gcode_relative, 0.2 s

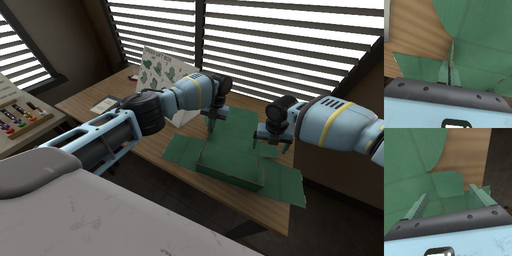R 599 -147 43, 1 -19 -98, 3 -98 19, 100. L 601 108 55, -27 0 -96, 3 -100 -1, 3. Base. Head 22 48. Camera 176 29 535, 62 25 -74, 37 -93 0

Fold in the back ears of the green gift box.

T1 G91 G1 X-0.2 Y-8.2 Z5.0 A15.2 B0.1 C0.1 S99.5
T2 G91 G1 X-0.1 Y-0.2 Z-0.3 A0.0 B0.0 C0.0 S4.6
